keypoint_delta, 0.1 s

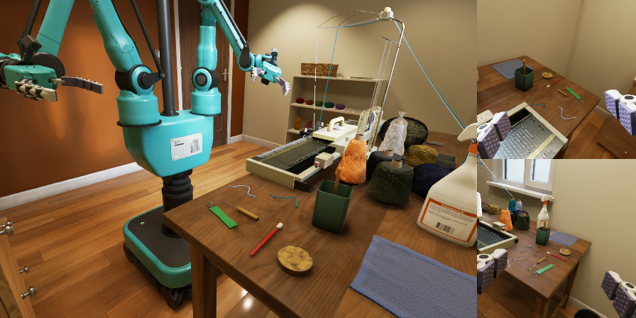R -361 68 556, 96 17 -23, -24 3 -97, 116. L 119 54 887, -6 32 -94, -94 -35 -6, 116. Camera 1095, 2 36 93, 100 -4 0

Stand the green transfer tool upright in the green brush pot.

R500528500500500500500500500 L500528500
